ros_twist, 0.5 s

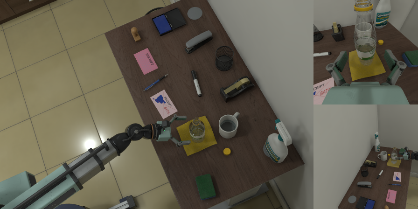R 829 104 117, 90 -26 -35, -27 -96 0, 96. Camera 695 -392 1668, 4 39 -92, 91 -39 -13

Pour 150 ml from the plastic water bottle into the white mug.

twist: {linear: {x: -0.087, y: 0.025, z: 0.069}, angular: {x: 0.14, y: 0.51, z: -0.01}}
gripper: {position: 0.096}
